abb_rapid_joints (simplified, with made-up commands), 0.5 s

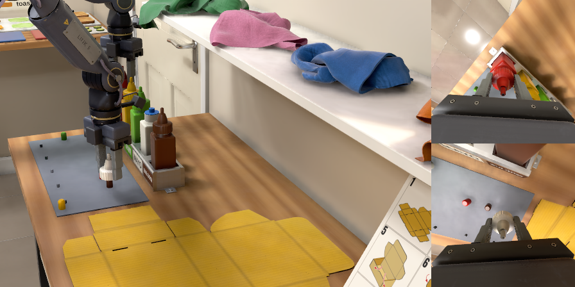R joints -7 39 -3 106 -29 40 5, 454 -171 63, 1 0 -100, 40 -91 1, 44. L joints -26 53 -43 69 14 66 29, 588 205 155, 0 0 -100, 60 -80 0, 43. Torso joints 571. Base. Camera 160 -1517 678, 35 86 -37, 93 -38 0
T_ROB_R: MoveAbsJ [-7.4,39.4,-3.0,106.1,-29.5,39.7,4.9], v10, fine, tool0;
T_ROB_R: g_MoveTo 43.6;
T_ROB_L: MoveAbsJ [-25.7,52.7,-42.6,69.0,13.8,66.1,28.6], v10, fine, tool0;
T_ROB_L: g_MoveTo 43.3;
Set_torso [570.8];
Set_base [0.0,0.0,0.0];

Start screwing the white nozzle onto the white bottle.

T_ROB_R: MoveAbsJ [-11.5,39.3,10.6,89.0,-29.2,62.7,-23.9], v300, fine, tool0;
T_ROB_R: g_MoveTo 33.8;
T_ROB_L: MoveAbsJ [-18.1,49.0,-27.1,69.1,0.2,65.2,-31.8], v150, fine, tool0;
T_ROB_L: g_MoveTo 33.4;
Set_torso [569.9];
Set_base [-0.2,0.1,0.0];
